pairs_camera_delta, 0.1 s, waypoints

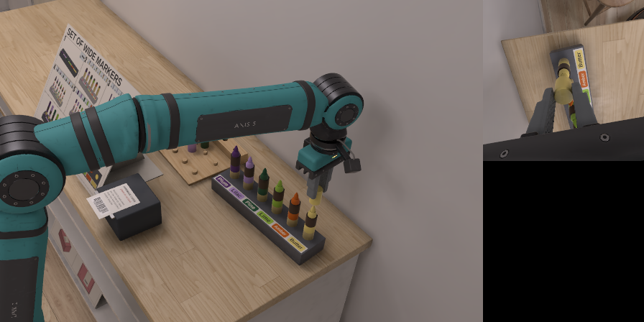R 160 59 1146, -5 75 66, -76 40 -52, 24. Base. Camera 971, 5 -76 -65

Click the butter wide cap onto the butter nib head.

position x=-1 y=+17 z=+15 grip=-24 | base forward=+0 left=+0 turn_left=+0.0
